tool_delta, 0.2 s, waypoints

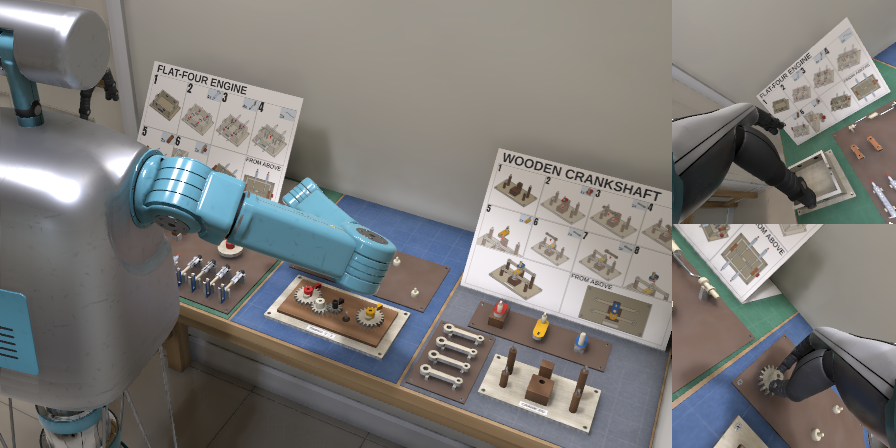R -18 1032 1366, 0 100 0, 29 0 96, 4, tips 15 33 125, 15 60 126, 6 44 71. L -468 751 1460, 0 100 0, -27 0 -96, 96, tips 15 12 123, 21 -106 124, 4 -106 125. Base. Camera 1067, 2 58 82, 100 -3 0

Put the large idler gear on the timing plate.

R499500476500500500496t501506498i501493498m500500496 L500500500 B500499500
